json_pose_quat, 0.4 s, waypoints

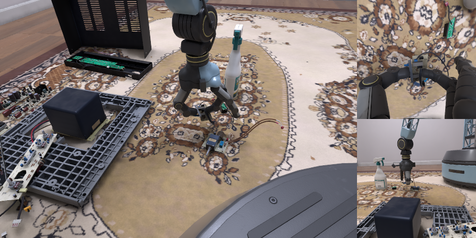R 652 -175 81, -2 -10 -100, -36 -93 10, 22, tips 0 -26 157, 30 100 174, 0 19 160, -30 100 173. Camera 172 140 523, 70 -34 -63, -46 -89 -3
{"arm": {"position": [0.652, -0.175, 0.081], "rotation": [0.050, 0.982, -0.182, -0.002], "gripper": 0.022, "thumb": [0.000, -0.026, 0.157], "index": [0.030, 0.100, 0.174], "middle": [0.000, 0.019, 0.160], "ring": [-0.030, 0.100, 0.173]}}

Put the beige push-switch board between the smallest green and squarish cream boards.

{"arm": {"position": [0.648, -0.234, 0.052], "rotation": [0.053, 0.956, -0.287, -0.018], "gripper": 0.007, "thumb": [0.000, -0.024, 0.156], "middle": [0.000, 0.014, 0.158]}}
